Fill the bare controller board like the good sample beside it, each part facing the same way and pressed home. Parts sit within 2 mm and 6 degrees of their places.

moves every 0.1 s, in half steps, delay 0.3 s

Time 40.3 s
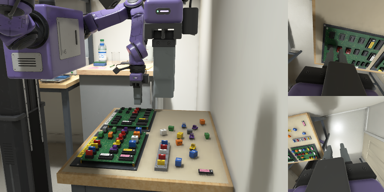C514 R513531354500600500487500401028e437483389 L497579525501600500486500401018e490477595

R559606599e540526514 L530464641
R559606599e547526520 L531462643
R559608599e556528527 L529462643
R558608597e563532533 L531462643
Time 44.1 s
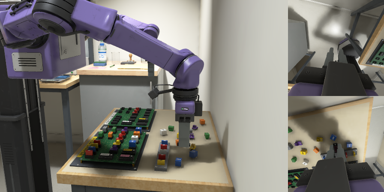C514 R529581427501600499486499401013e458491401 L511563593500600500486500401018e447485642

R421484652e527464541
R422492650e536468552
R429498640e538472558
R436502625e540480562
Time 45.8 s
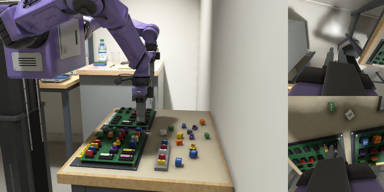C514 R500584481500600500486500401013e469481420 L511563593501600500486500401018e447485642

R502508499
R502510499
R499508496
R499506498
R501508502
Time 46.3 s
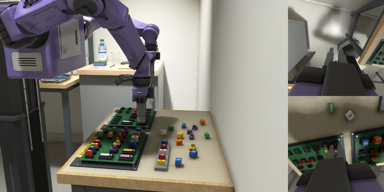C514 R500585481501600499486500401013e470481420 L511563593501600500486500401018e447485642

R501508504
R501514502e504514500
R500522500
R500530500
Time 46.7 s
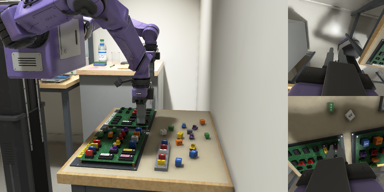C514 R500585481501600499486500401013e470481421 L511563593501600500486500401018e447485642

R500532500
R500532500
R500522500
R504502500
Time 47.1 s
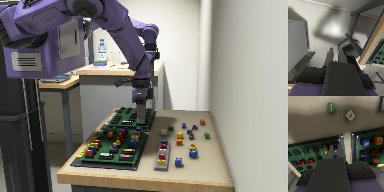C514 R500585481502600499486499401013e470482420 L510562593501600500486500401018e447485642

hold
R504502500500500500500
hold
hold
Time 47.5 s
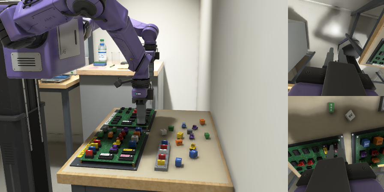C514 R500586481501600499486499401013e470482420 L511563593501600500486500401018e447485642

R504500500
R504498500503500501500
hold
hold
hold
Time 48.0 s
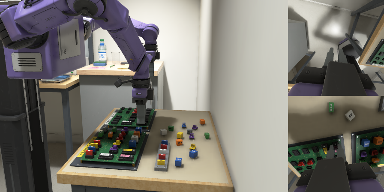C514 R500586481501600499486499401013e470481421 L511563593501600500486500401018e446485642

R506498500500500500510
hold
R503496501
R498478501
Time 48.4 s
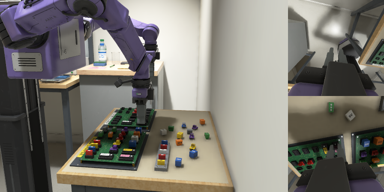C514 R500586481501600500486500401013e470481420 L511563593501600500486500401018e447485642

R500462500500498500500e489484489
R509460490500490500500
R524472480500478500507
R546488460501460502500
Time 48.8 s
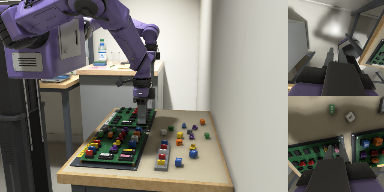C514 R501584481501600500486500401023e469480420 L511563593500600500486500401018e447485642

R566496444501444502500
R575500434501436502500e491540467
R573504434500436500500e493542473
R558520447500448500500e500544483
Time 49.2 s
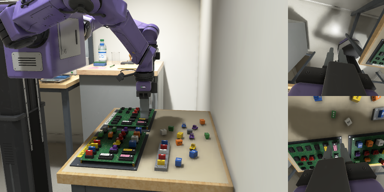C514 R506579477501600500501500400030e467481416 L511563593501600500486500401018e447485642

R543536461500462500500e507542495
R523534478500478500500e506530500
Re505516502
hold
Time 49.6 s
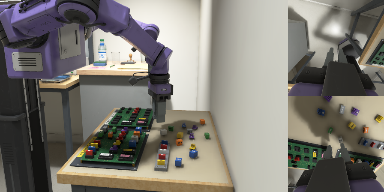C514 R516580468500600500532500405030e466487412 L511563593501600500486500401018e447485642

R500500500499500498500
hold
hold
hold
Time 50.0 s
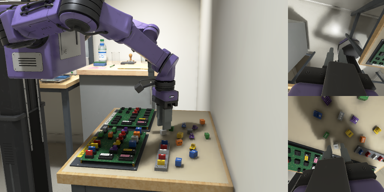C514 R519584465500600500541500409030e467490412 L511563593500600500486500401018e447485642

R500512500
R498524501
R497532499
R497530499
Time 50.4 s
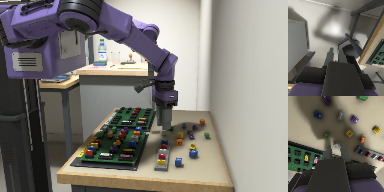C514 R519584465500600500541500409030e467490412 L511563593501600500486500401018e447485642

R500522500
R500512500500500500470
hold
hold
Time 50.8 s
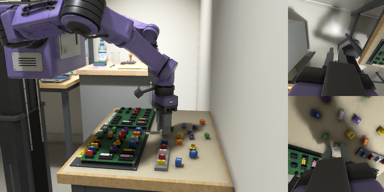C514 R519589465500600500541500409030e468492413 L511563593500600500486500401018e447485642

hold
R500496500
R500470500e493488492
R499440503e487472488
R494426517500506500500e490462496
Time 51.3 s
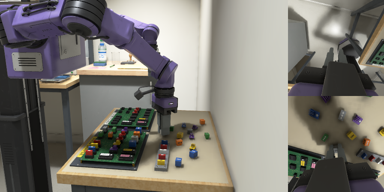C514 R519590465500600500541500409014e468493413 L511563593501600500486500401018e447485642

R486432540500514500500e498456512
R476456574498528501500e515460537
R467478606498540501500e529466562
R458494633500550500500e540474585
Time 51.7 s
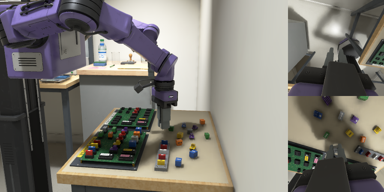C514 R519583466500600500540500408014e467489412 L511563593500600500486500401018e447485642

R455500645500554500500e540472600
R455500641502552499500e535476604
R458502627502548499500e529484600
R468508599502538499500
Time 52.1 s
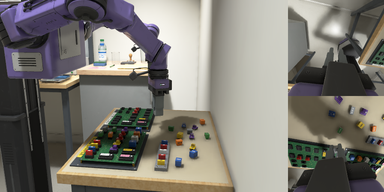C514 R513577484500600499517499401014e472482425 L511563593500600500486500401018e447485642

R478516569502528499500
R487532537
R493540516
R497534503
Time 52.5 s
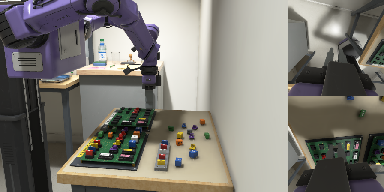C514 R507577503501600499493499400014e476480438 L511563593501600500486500401018e447485642

R500518500
R500506500500500500500
hold
hold
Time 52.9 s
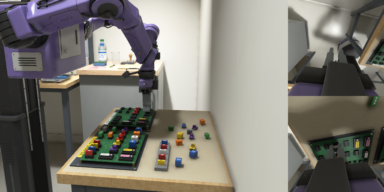C514 R505583508501600500486500401014e478482443 L511563593500600500486500401018e447485642

hold
R501504497501500502500
R501508497
R500510496
hold
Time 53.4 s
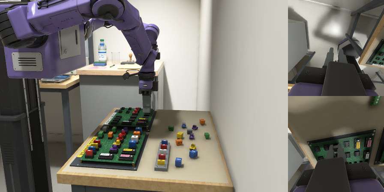C514 R505584508500600500486500401014e478483444 L511563593501600500486500401018e447485642

R500504500
R501504504
R501508502
R500516500
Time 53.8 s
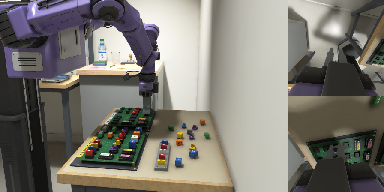C514 R505585508500600500486500401014e478484443 L511563593501600500486500401018e447485642

R500522500e504518499
R500528500
R500530500
R500526500
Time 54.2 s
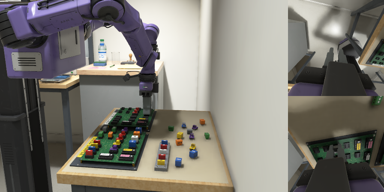C514 R505585508500600500486500401014e478484444 L511563593501600500486500401018e447485642

R500510500
R500496500
R500494500 L504502500
hold
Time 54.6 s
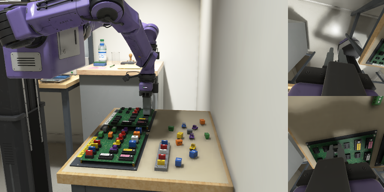C514 R505586508500600500486500401014e478485443 L510562593501600500486500401018e447485642

hold
hold
hold
R500494500500500500510
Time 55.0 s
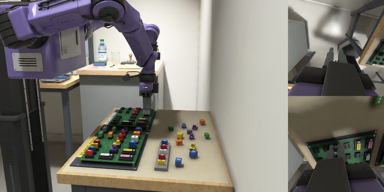C514 R505586508500600500486500401014e478484443 L511563593500600500486500401018e447485642

hold
hold
hold
R500498500
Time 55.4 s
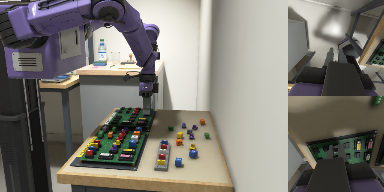C514 R505585508500600500486500401024e478483443 L511563593500600500486500401018e447485642

R500480500
R501462497500498500500e493482488
R507462486500486500500e492488475
R518472469500466500509e493504462
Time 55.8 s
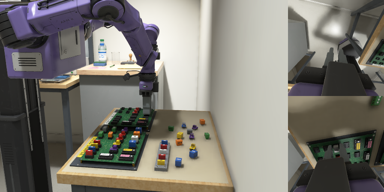C514 R505585508500600500486500401024e478483443 L511563593500600500486500401018e447485642

R537488442500436500500e492520443
R554496418500408500500e491538428
R565500399500386500500e487550419
R570502388500374500500e483556419
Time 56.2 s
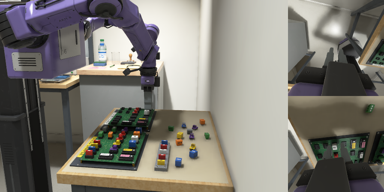C514 R507579505500600500497500400033e477481440 L511563593501600500486500401018e447485642

R568506391500376500500e481554430
R562514402500388500500e483550446
R548526425499412498500e489544466
R532532446499438498500e494538481
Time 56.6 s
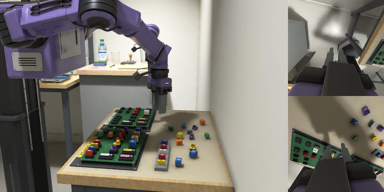C514 R519579486500600500565501424033e474491424 L511563593501600500486500401018e447485642

R518526469499464498500
hold
hold
hold
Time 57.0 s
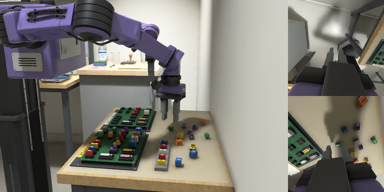C514 R526583476500600500590500456033e472497419 L511563593501600500486500401018e447485642

hold
R501514502
R501526502
R500534500
R500528500
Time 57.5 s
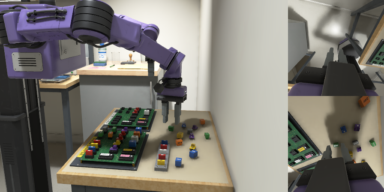C514 R527584475500600500592500460033e472498419 L511563593501600500486500401018e447485642

R500518500
R500510500500500500467
hold
hold
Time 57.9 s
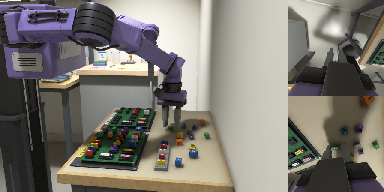C514 R527589475500600500592500460033e473500420 L511563593500600500486500401018e447485642

hold
R500496500
R500470500
R499442503500498500500e494472491
R491430514500486500500e494472491
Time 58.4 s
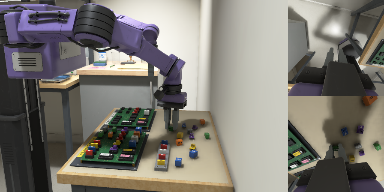C514 R527589475500600500592500460018e473501420 L511563593501600500486500401018e447485642

R476440531498470501500
R456460558498442501500
R440474582500420500500
R425488603501400502500e517508532
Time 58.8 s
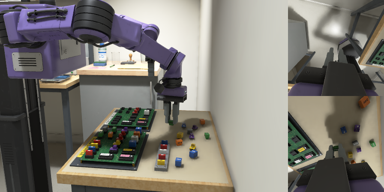C514 R526581477500600500593500463018e472496419 L511563593500600500486500401018e447485642

R416494613501388502500e520516539
R412500619500382500500e524524551
R410500620500380500500e524520559 Le500502500
R411500622500382500500e525524568
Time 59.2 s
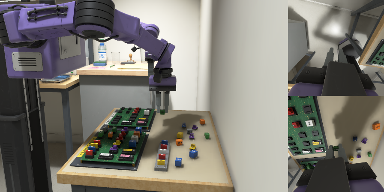C514 R516577490500600500600500509018e474496423 L511563593500600500486500401018e447485642

R410500620501382502500e523528575
R418500612501390502500e520526576
R427500598503402501500e515526576
R443508574502426499500e510522556
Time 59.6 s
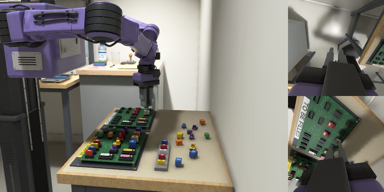C514 R502577508500600499576500565018e477499431 L511563593501600500486500401018e447485642

R459516553502448499500e505526545
R477530529500470500500
R490538513
R497532503
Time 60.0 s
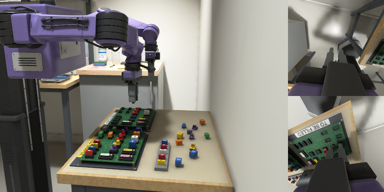C514 R489577526500600500523500597018e480504446 L511563593501600500486500401018e447485642

R500518500
hold
hold
hold
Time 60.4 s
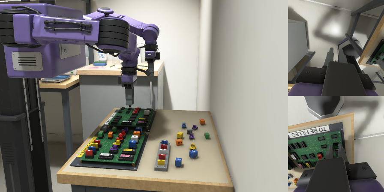C514 R487583529500600499514501599018e480507448 L511563593501600500486500401018e447485642

hold
R497502499502500499500
R497506499
R497510499
R501508497
R501506497
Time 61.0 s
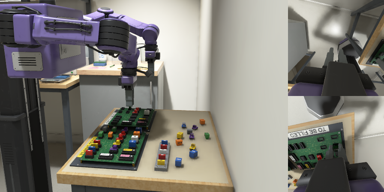C514 R486583529500600500514500599018e480508447 L511563593501600500486500401018e447485642

R500504500
R500504504
R501510502
R500516500
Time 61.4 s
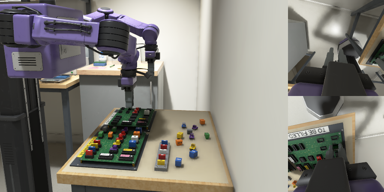C514 R486584529500600500514500599018e480508447 L511563593501600500486500401018e447485642

R500522500
R500528500
R500530500
R500526500
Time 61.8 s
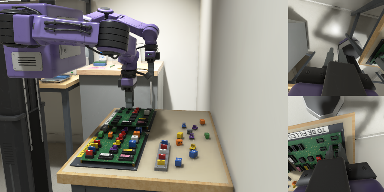C514 R486585529501600500514500599018e480508448 L511563593501600500486500401018e447485642

R500512500e499512498
R500498500e500504494
R500494500
hold
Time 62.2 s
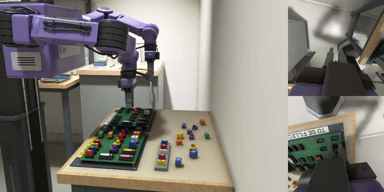C514 R486585529501600500514499599018e480508448 L510563593501600500486500401018e447485642

hold
hold
hold
hold
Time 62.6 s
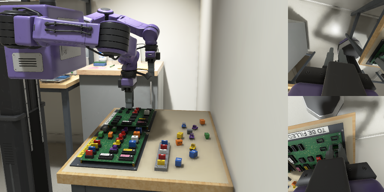C514 R486585529500600500514500599018e480509447 L511563593500600500486500401018e446486642

R500494500500500500510
hold
hold
hold
R500492500
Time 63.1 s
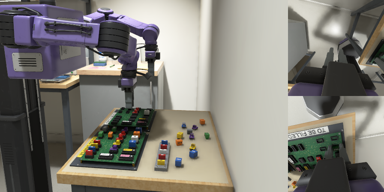C514 R486584529500600500514500599028e480508447 L511563593501600500486500401018e446485642

R500474500
R506464493500506500500
R517468478500514500500
R539480457500530500505e496484463
R561492431500548500500e492488441
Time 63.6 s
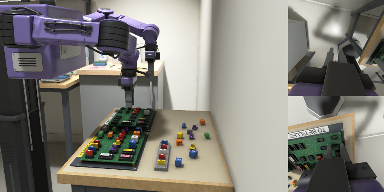C514 R486582529500600500514500599028e480506447 L511563593500600500486500401018e447485642

R580498410500564500500e486488428
R593500394500576500500e485486424
R601498386500582500500e482486428
R603500381498584501500e479490437
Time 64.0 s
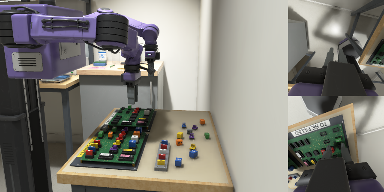C514 R493579521500600500533500595033e479503439 L511563593501600500486500401018e446486643

R603502381498584501500e480494445
R604506383500584500500e482496455
R604512383500584500500e487502467
R604526383500584500500e489510477
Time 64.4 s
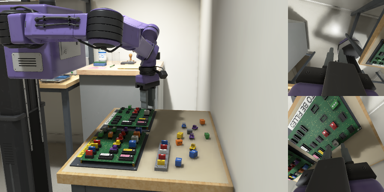C514 R510579502500600500572500569033e476502428 L511563593501600500486500401018e447485642

R599528387498580501500e494514490
R590520397499572498500e499514496
R576510414499560498500
R555508437499544498500
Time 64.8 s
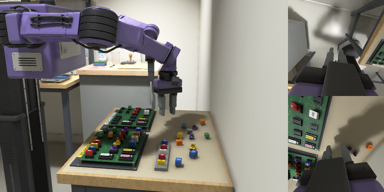C514 R526580485500600500595500532033e474502423 L511563593501600500486500401018e447485642

R534506461500528500500
hold
R506500493499506498500
hold
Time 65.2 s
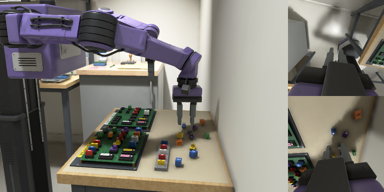C514 R541584469500600500600500493033e474504424 L511563593501600500486500401018e447485642

hold
R500500500
R500502500
R501514502
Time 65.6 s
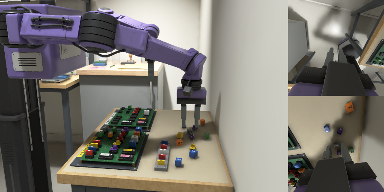C514 R542584467500600500599500488033e474504424 L511563593501600500486500401018e447485642

R501526502
R501532502
R500528500
R499518498
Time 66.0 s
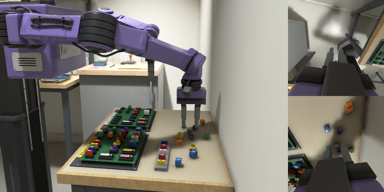C514 R542584467500600500599500488033e475504424 L511563593501600500486500401018e447485642

R499510498500500500467
hold
hold
hold
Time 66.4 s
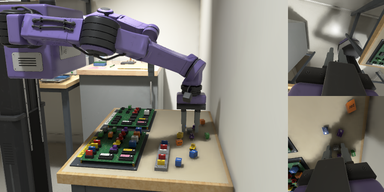C514 R542589468500600500599500489033e475507425 L511563593501600500486500401018e447485642

R500496500
R500472500
R497448503500498500500e498478490
R486446514500490500500
R469462530501480502500
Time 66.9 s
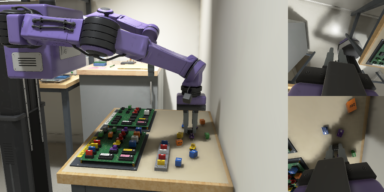C514 R542589468500600500599500489018e475506425 L511563593501600500486500401018e447485642

R443476557501460502500
R420482579501444502500e496486491
R400476600500428500500e499484496
R387472612500422500500e501486504
